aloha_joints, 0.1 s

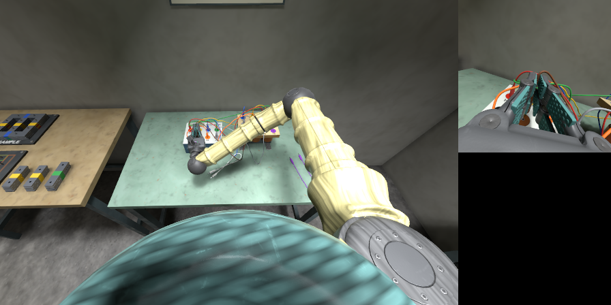R joints 81 24 58 109 -16 100 120, 784 -31 168, 99 -15 0, -15 -99 1, 6. Torso joints 789. Base. Head -16 53. Camera 122 -21 809, 58 -17 -80, -28 -96 0
[1.413, 0.424, 1.012, 1.910, -0.278, 1.752, 2.097, 0.05, 0.789, 0.000, 0.000, 0.000, -0.279, 0.924]

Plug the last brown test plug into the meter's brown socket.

[1.409, 0.423, 1.010, 1.907, -0.281, 1.753, 2.099, 0.00, 0.789, 0.000, 0.000, 0.000, -0.278, 0.924]
